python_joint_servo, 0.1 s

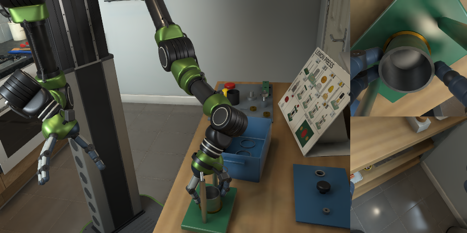R joints 34 -11 135 41 -105 53, 455 -356 253, 67 -24 -71, 1 -95 32, 126, tips 0 -75 146, 12 74 147, -12 74 147. L joints -21 40 41 40 -83 85, 615 -59 64, -1 1 -100, -35 -94 -1, 57, tips 0 37 146, 12 -37 147, -12 -38 147. Torso joints 747. Base. Camera 1102 -579 707, -67 58 -47, 69 72 -9
right.servo_j([0.586, -0.195, 2.361, 0.721, -1.839, 0.920])
right.gripper.move(0.126)
right.move_thumb(0.000, -0.075, 0.146)
right.move_index(0.012, 0.074, 0.147)
right.move_middle(-0.012, 0.074, 0.147)
left.servo_j([-0.369, 0.693, 0.708, 0.694, -1.441, 1.477])
left.gripper.move(0.057)
left.move_thumb(0.000, 0.037, 0.146)
left.move_index(0.012, -0.037, 0.147)
left.move_middle(-0.012, -0.038, 0.147)
torso.move(0.747)
base.move(0.000, 0.000, 0.000)

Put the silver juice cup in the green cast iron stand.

left.gripper.move(0.063)
left.move_thumb(0.000, 0.041, 0.146)
left.move_index(0.012, -0.039, 0.147)
left.move_middle(-0.012, -0.039, 0.147)
